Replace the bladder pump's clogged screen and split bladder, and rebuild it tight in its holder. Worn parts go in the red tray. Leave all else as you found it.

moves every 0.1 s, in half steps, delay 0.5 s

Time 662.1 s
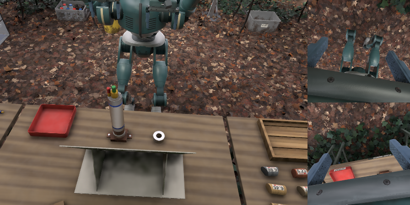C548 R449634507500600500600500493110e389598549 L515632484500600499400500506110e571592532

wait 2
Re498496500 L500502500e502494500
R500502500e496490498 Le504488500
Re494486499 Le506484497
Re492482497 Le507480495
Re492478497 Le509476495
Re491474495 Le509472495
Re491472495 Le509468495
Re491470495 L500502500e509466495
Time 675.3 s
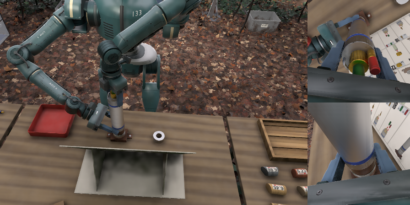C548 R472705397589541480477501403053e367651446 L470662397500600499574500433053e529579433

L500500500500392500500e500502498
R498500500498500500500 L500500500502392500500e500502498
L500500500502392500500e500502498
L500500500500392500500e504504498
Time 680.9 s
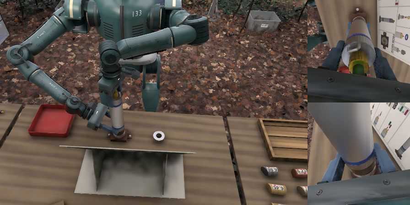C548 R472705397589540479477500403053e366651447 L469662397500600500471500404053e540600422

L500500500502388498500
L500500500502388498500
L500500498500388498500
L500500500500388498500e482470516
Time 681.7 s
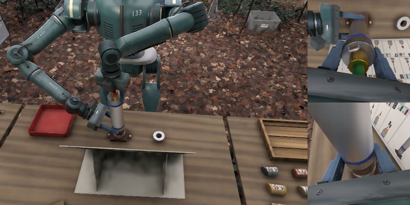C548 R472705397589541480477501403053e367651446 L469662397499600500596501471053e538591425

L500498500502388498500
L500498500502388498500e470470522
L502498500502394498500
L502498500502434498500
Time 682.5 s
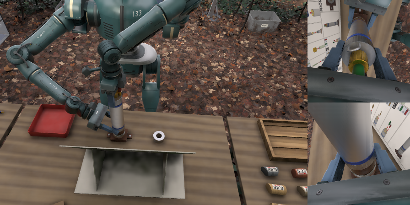C548 R472705397589541479477501403053e367651446 L469662397499600499520501598053e530579433

hold
hold
hold
L500502502500508500500
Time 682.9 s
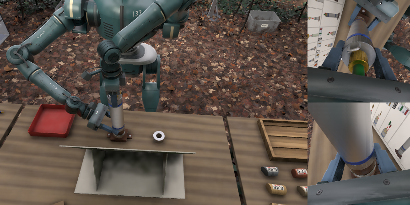C548 R472705397589541479477500403053e367651446 L469662397499600499490501599053e527577435

L500502500500548500500
L500500500500588500500
L500500500500608500500
L500500500500612500500
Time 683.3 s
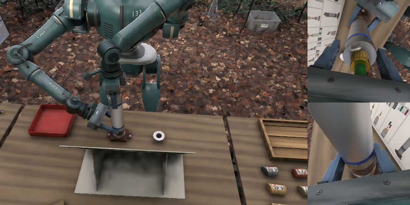C548 R472705397589541479477500403053e366651446 L469661397500600500490500599068e527577435

L500500500500612500500
L500500500500612500500
L500500500500612502500
L500500500500612502500
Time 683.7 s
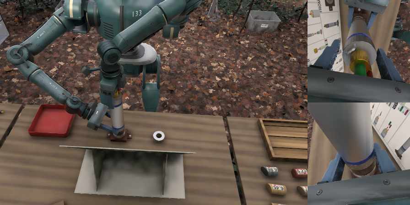C548 R472705397589541479477500403053e366651446 L469661397500600500533500594068e530579433

L500502500500612500500e511522489
L500502500500612500500
L500500500500612500500
L500500500500612500500
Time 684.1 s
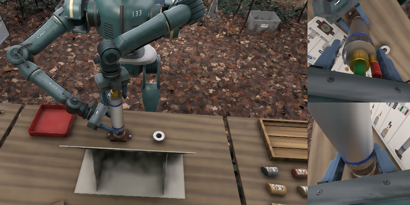C548 R472705397589541479477500403053e366651446 L470661397500600500592500538068e534586428

L498500502502612502500
L500500500502612502500e507518493
L500500500500612500500
L500500500500612500500
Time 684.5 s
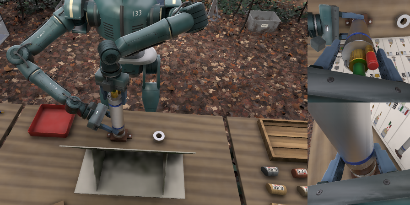C548 R472705397589541479477500403053e366651446 L469662397500600500594500467068e537591426

L500500500500612502500
L500500500500612502500
L500500502500612500500
L500500500500612500500e502514496
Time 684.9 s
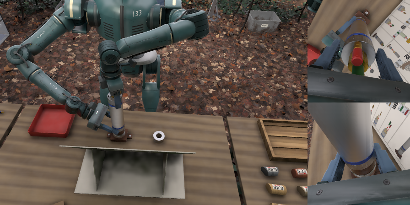C548 R472705397589541479477500403053e366651446 L470661397500600500529500404068e539596423

L500500500500612500500
L500500500502604502500
L500502500502566500500
L500500500500524500500
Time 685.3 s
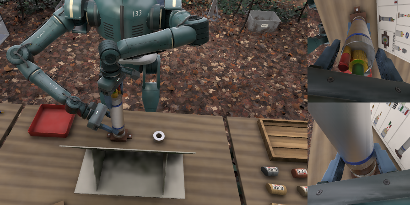C548 R472705397589541479477500403053e366651446 L470661397500600500458500409068e541601422

hold
L500500500500500500460
L500500500500500500460
L500500500500498500460
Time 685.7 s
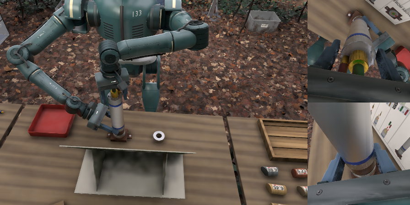C548 R472705397589541479477500403053e366651446 L470661397500600500403500474068e541605421

L500500500500498500460
L498500500500500500490
L498500500500500500490
L500500500500492500490
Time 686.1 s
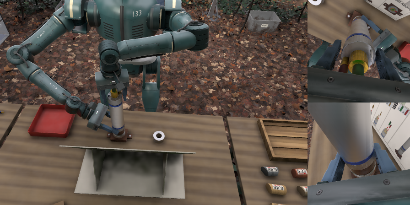C548 R472705397589541479477500403053e366651446 L470661397500600500402500479060e541605420

L500500500500454500500
L500500500500412500500e498482504
L500500500500392498500
L500500500500388498500
L500500500500388498500
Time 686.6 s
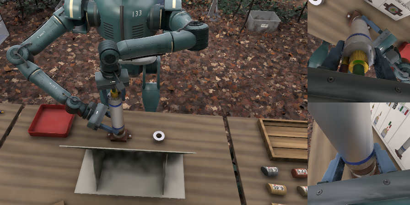C548 R472705397589541479477500403053e366651446 L470661397500600500402500478053e541605420

L500500500500388498500
L500500500500388498500e489476507
L500500500500388498500
L500500500500388498500
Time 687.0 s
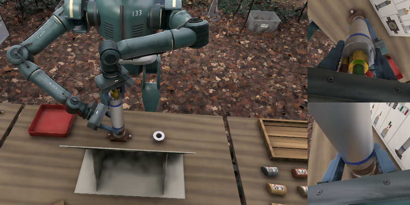C548 R472705397589541479477500403053e367651446 L470661397500600500428500431053e541603421

L500500500500388498500
L500500500502388498500e485474510
L500500500502388498500
L500500498500388498500
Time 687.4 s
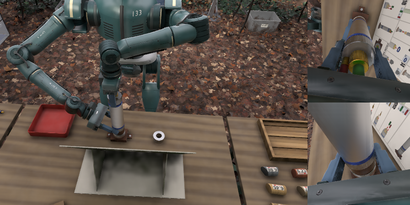C548 R472705397589541479477500403053e366651446 L470661397499600500502500400053e540599422

L500500498500388498500
L500500500500386498500
L500500500502386498500
L502500500502388498500e480470517
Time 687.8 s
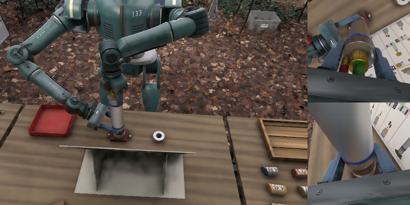C548 R472705397589541479477500403053e366651446 L470661397499600500575501434053e539594424

L500498500502388498500
L500498500502388498500
L500498500502388498500
L502498500502388498500
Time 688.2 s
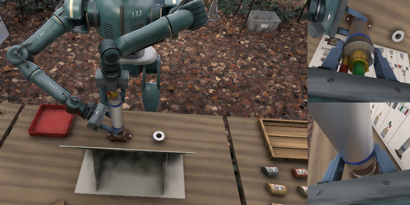C548 R472705397589541479477500403053e366651446 L469661397499600499599501512053e537589427

L500498500502396498500
L500498500502434498500
hold
hold
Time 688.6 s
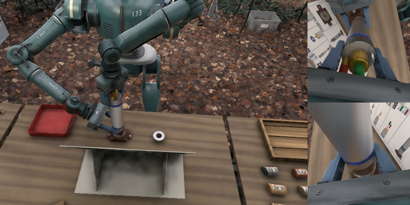C548 R472705397589541480477500403053e367651446 L469661397499600499558501582053e533582431

L502498500502500500500
hold
L500498502502500500515
hold
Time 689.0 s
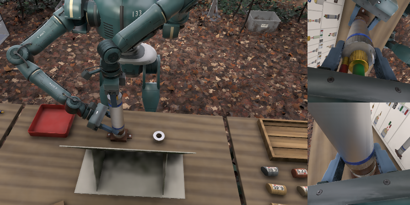C548 R472705397589541480477501403053e367651446 L469661397500600499492501600053e528578434

hold
hold
L500502500500508500500
L500502500500544500500
R500500500500498500500 L500500500500582500500
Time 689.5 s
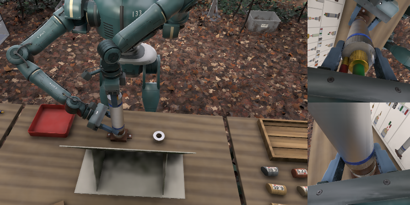C548 R472705397589541480477501403053e367651446 L469661397500600499490501600055e528577434

R500500500500490500500e505494493 L502500500500600500500
R500500502500480500500 L500500500500602500500
R498500502498472500500 L500502500502604500500
R498500504498468500500 L500502500500604500500
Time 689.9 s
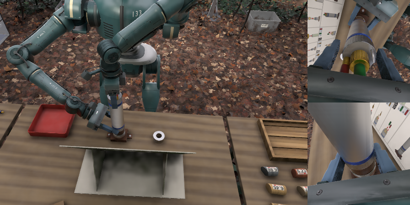C548 R472705397589541479477500403053e366651446 L469661397500600500492500600068e528578434

R498500502500466500500 L500500500500604500500
R498500502498468500500 L500500500500604500500e511520489
R498500502498470500500 L500500500500604502500
R498500502498474500500 L498500500500604502500
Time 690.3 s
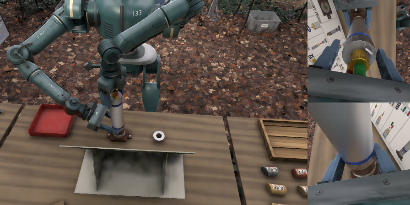C548 R472705397590541485484500401053e368650445 L470661397500600500556500583068e533582430

R498500502498484500500 L500500500500604500500
L500500500500604500500
L498500502500604500500
L498500500500604500500e505518493
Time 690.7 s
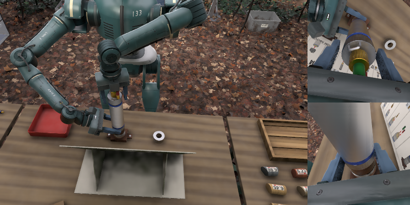C548 R472705398591541507508500400053e373651441 L470661397500600500598500519068e536588427

L500500500502604500500
L500500500502604502500
L500500500500602502500
L500500500500604502500e503512496
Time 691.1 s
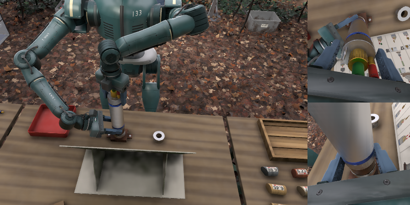C548 R472705398589541519520500402053e377651438 L470661397500600500584500445068e538593424

L500502500500604500500
L498500500500604500500
L498500500500604500500
L500500500500604500500
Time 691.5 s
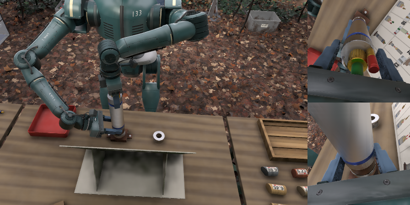C548 R472705398589541519520500402053e377651438 L470661397500600500521500402068e540598423

L500500500500604502500
L500500502502596502500
L500500500500560500500
L500500500500522500500
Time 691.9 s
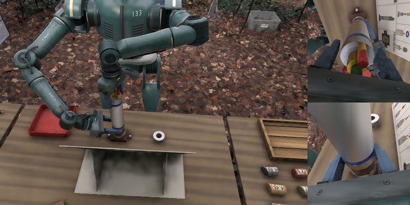C548 R472705398589541519520500402053e377651438 L470661397500600500456500410068e540601422

L500500500500504500500
L500500500
L498500500500500500460
L498500500500500500460
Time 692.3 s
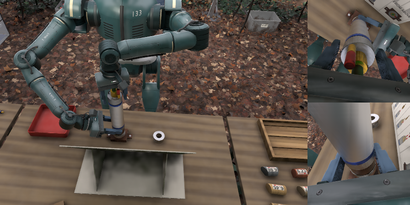C548 R472705398589541519520500402053e377651438 L470661397499600500403499474068e541606420

L500500500500500500460
L500500500500500500460
L500500500500500500490
L498500500500500500490
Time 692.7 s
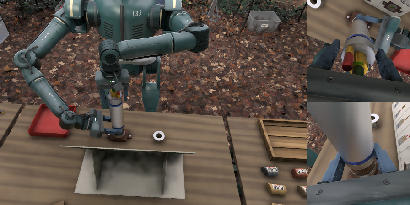C548 R472705398589541519520500402053e377651438 L470661397500600500401500484068e541606420

L498500500500492500490
L500500500500454498500e498486504
L500500500500416498500
L500500500500396498500
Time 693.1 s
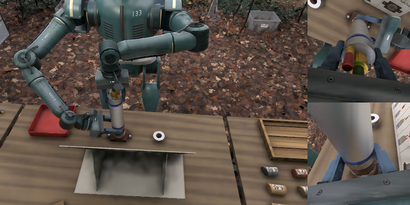C548 R472705398589541519520500402053e377651438 L470661397500600500401500485054e541606420

L500500500500392498500
L500500500500392498500
L500500500500392498500e493476507
L500500500500392498500
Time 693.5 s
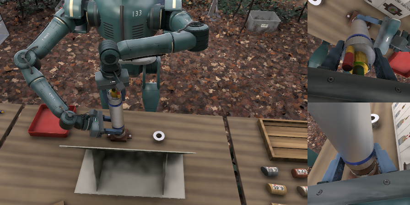C548 R472705398589541519520500402053e377651438 L470661397500600500402500478054e541605420

L500500500500392498500
L500500500502392498500
L500500500502392498500
L500500500502394498500e489474509
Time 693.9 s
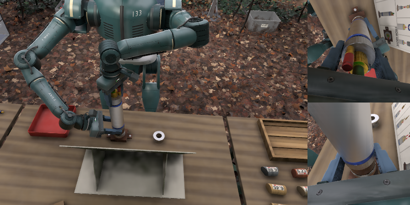C548 R472705398590540519520500402053e377651439 L470661397499600500444500417054e541602421

L500500500502394498500
L500500500502392498500
L500500500502392498500
L500498500502392498500
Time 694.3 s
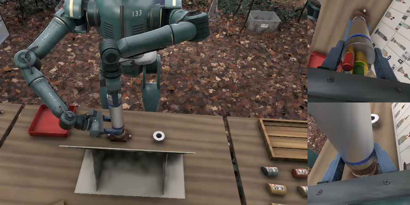C548 R472705398590540519520501402053e377651438 L470661397499600499531500405054e540597423

L500498500502392498500
L500498500502392500500e484474514
L500498500502392500500
L500498498502392500500
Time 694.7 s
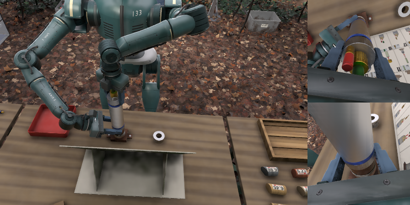C548 R472705398589541519520501402053e377651438 L470661397499600499584500446054e538592425

L502498498502392500500
L502498498502392500500
L502498500500392500500
L502498500500392500500e476470521
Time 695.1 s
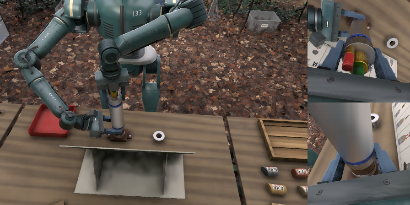C548 R472705398589541519520501402053e377651438 L469661397500600499594501533054e536587428

L502498500500400500500
L502498498500436500500
hold
hold
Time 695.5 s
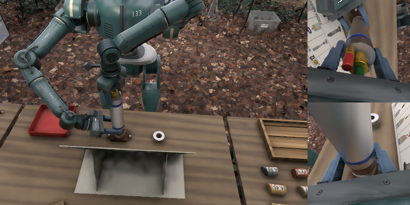C548 R472705398589541519520501402053e377651438 L469661397500600499542500591054e532582431

hold
L502492500
L502486500
L502482500
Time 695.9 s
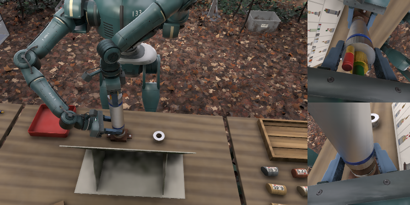C548 R472705398589541519520500402053e377651438 L469661397500600499479500598054e527577435

L502482498500500500500
L502486498
hold
L502492500
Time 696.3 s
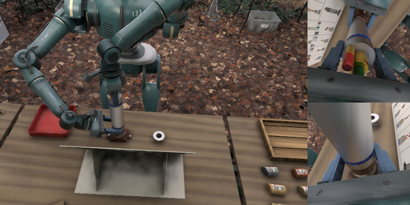C548 R472705398589541519520500402053e377651438 L469661397499600500475500597054e527577435

hold
R498500500500500498517 L502488500500502498500
L506468501500506498500
L517450506500510500500
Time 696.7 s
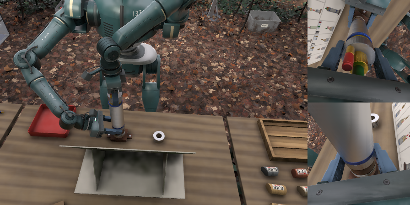C548 R472705398589541519520500402053e377651438 L469659397499600500474500597054e528576435

L547458521500516502500
R502500502 L576478533500524500500
L594498541500526500500
R498498500500500500505 L596510543500526500500
R477490495 L592524541500526500500
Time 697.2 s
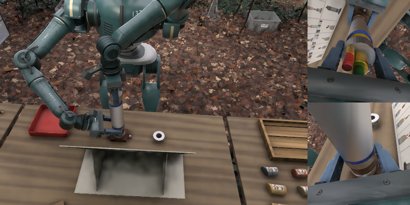C548 R472705398589541519520500402058e377651438 L470658397500600500475500597054e528575436

R454478489498500502500 L587538538500526500500
R434464486497500508500 L577558535502526498500e579540503
R428450484496498517500 L564574531502526498500e581568484
R442434487494498531500 L549588522502526500500e571588471
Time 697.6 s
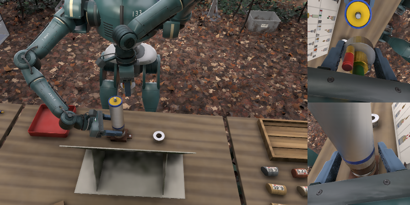C548 R472705398590540519520500402070e377651439 L484652403500600500491500600054e544571441

R465416492491500541500 L536594516500526500500e557596469
R482406498490500548500e497372494 L524598513500526500500e545600468
R492406501490500548500e515372492 L515600510500526500500e531602470
R506406503492498547500e535378490 L511600505500526500500e519598474
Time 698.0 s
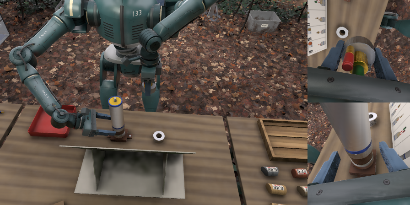C548 R465702397589542518520500402075e372647441 L501659411499600499508501600054e562575446

R523410507492498547500e555386489 L506600503498526500500e505584475
R542418511490500548500e575390487 L502600502498526500500e499580478
R552430514489500546500e593398489 L500596502500524500500e492574481
R554446514491500545500 L500582500500520500500e492566487
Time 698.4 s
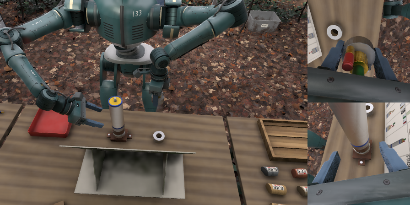C548 R454684394573567515520499402075e367625441 L512681415500600500530500596054e575595439

R548460510491500545500 L498566500500518502500e497556494
R535472508489500546500 L498546500e496536497
R521484508489500544500 L500528502
R508490503493500527500 L498510500
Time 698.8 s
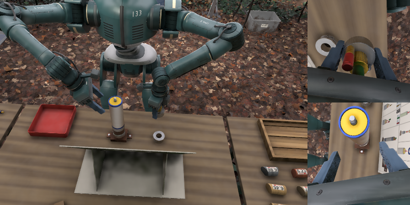C548 R458664395545589509521500402075e378600438 L513704416500600500548500588054e577615433

hold
R498502498
R500502500
hold
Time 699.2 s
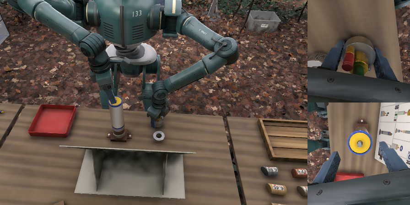C548 R468655397512599503521500402075e401584437 L513720416500600500558500581054e576627431

L500502500
hold
R502502498
hold
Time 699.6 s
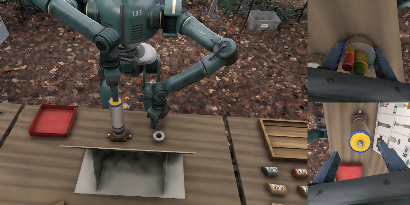C548 R469653398500600500521500402075e408581438 L513721415500600499558501582054e576628431

hold
hold
R498516496500500502492 L500506500502500498514
R495534493
R497544494
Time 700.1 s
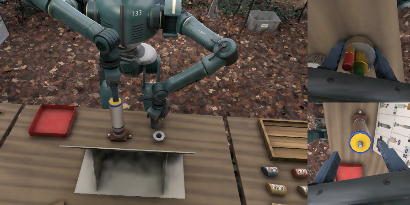C548 R470654398500600500521500402075e408581438 L513721415499600499558501582054e576628431

R500542496 L498506498
R500532498
R500522498502500500483 L498502496500502500509
R500512498 L498480496
L498452498502500500500
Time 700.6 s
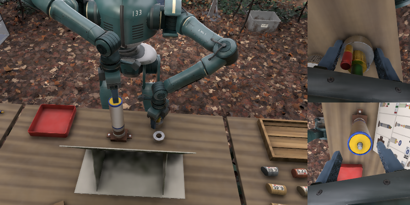C548 R469656398499600500521500402067e409582437 L513721416500600500558500582060e576628431

L500422502
L502406500e518448518
R500500500498500500497 L509402489e517446520
L517408476
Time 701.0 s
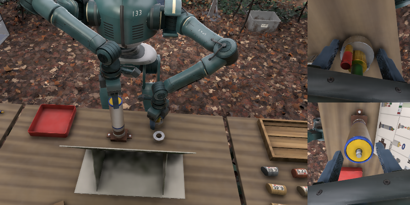C548 R469664397499600500521500402058e409585435 L513721416500600499558501581076e576628431

L535426456
R500498500 L549446438
R500486500 L554460431
R500472500 L551466436
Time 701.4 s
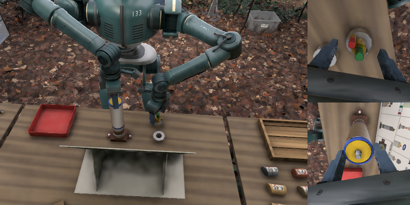C548 R469665397499600501521501402052e409586434 L513706415500600500558501581076e579620434

R500464500 L540472449
R498464500 L529480460
R500476500 L517490478
hold
